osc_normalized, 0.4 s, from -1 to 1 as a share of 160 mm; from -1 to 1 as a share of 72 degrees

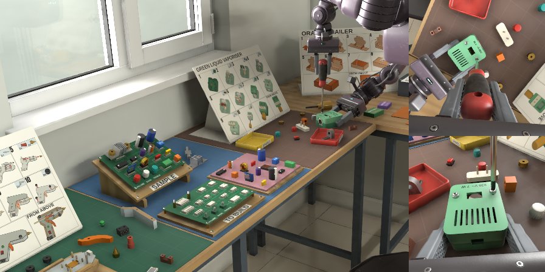R 455 -69 758, 21 87 -45, 97 -23 0, 66. L 484 -43 949, 0 1 -100, 78 63 0, 31. Base. Camera -827 1508 1478, 75 -56 -36, -62 -78 -6

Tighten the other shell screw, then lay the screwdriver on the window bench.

[0.000, 0.000, 0.000, 0.000, 0.000, 0.000, -0.01, 0.005, 0.009, -0.019, -0.001, 0.001, -0.480, 0.60, 0.000, 0.000, 0.000]
